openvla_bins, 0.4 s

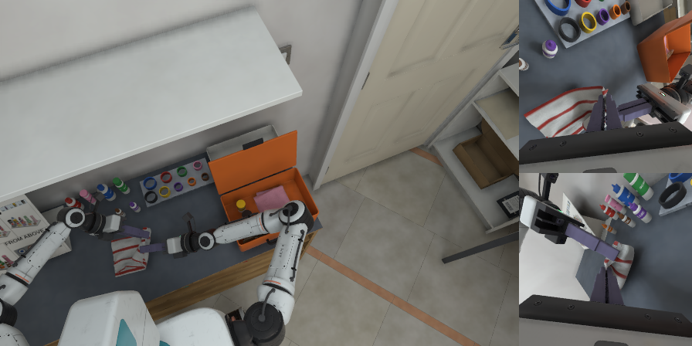R -399 265 1186, -93 19 32, 34 7 94, 3. L -406 218 1200, 59 33 74, 81 -24 -54, 5. Base. Camera 1281, -1 -40 -91

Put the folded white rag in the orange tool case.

128 128 128 128 128 128 3 126 127 127 128 128 128 44 128 128 128
